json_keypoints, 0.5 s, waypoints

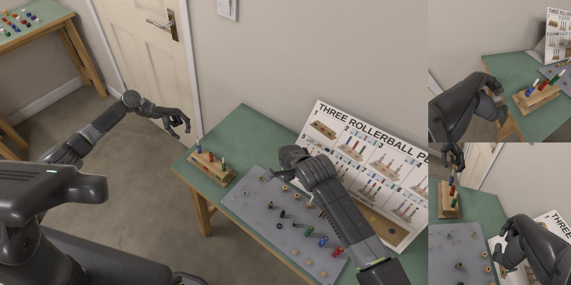R 496 -300 139, 10 4 -99, 92 37 10, 8, tips 17 31 106, 18 63 108, 7 44 74, -10 40 66, -21 39 59. L 614 89 59, -37 -56 -74, -84 54 1, 30, tips 15 -25 124, 23 -69 125, 6 -69 125, -10 -40 66, -21 -39 60. Base. Camera 17 -259 868, 57 21 -79, 29 -96 -5
{"right": {"points": [484.4, -304.2, 258.3, 483.3, -304.7, 137.5, 508.9, -294.4, 140.4], "thumb": [17.4, 30.5, 106.3], "index": [18.0, 63.0, 108.2], "middle": [6.6, 43.6, 73.9], "ring": [-9.5, 40.2, 66.1], "little": [-21.4, 39.1, 59.4]}, "left": {"points": [658.5, 155.6, 148.1, 593.5, 102.2, 59.0, 635.2, 75.1, 58.7], "thumb": [15.0, -24.5, 123.9], "index": [23.3, -69.3, 125.1], "middle": [5.8, -69.4, 124.8], "ring": [-9.9, -40.2, 66.4], "little": [-21.0, -39.3, 59.9]}, "base": [0.0, 0.0, 0.000]}

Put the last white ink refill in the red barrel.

{"right": {"points": [459.4, -407.1, 231.0, 457.7, -407.5, 110.2, 483.6, -396.6, 113.1], "thumb": [17.4, 29.7, 106.3], "index": [18.0, 62.9, 108.1], "middle": [6.6, 43.8, 73.5], "ring": [-9.5, 40.3, 65.6], "little": [-21.2, 39.1, 59.5]}, "left": {"points": [658.5, 155.5, 148.2, 593.2, 102.3, 59.1, 635.3, 74.9, 58.8], "thumb": [15.2, -24.3, 123.9], "index": [23.5, -69.3, 125.0], "middle": [5.8, -69.5, 124.9], "ring": [-9.9, -40.2, 66.5], "little": [-21.6, -39.3, 60.1]}, "base": [-0.1, -0.1, 0.000]}
